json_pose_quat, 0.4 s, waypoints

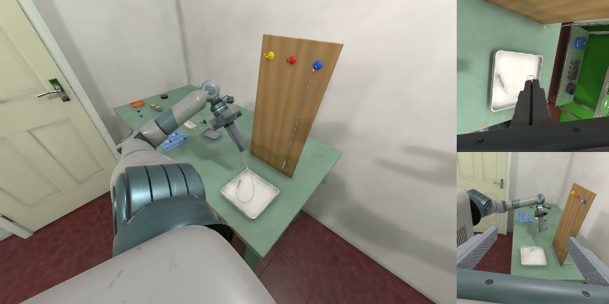R 374 -69 538, -11 96 -27, 99 12 3, 128. L 405 518 187, 25 -60 -76, 47 -61 64, 1. Camera 94 75 645, 36 65 -67, 88 -48 0
{"right": {"position": [0.374, -0.069, 0.538], "rotation": [0.444, -0.520, -0.604, -0.410], "gripper": 0.128}, "left": {"position": [0.405, 0.518, 0.187], "rotation": [0.346, 0.896, 0.277, 0.032], "gripper": 0.001}}

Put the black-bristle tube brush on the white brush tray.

{"right": {"rotation": [0.444, -0.520, -0.603, -0.411]}, "left": {"position": [0.426, 0.492, 0.079], "rotation": [0.331, 0.803, 0.494, -0.043], "gripper": 0.000}}
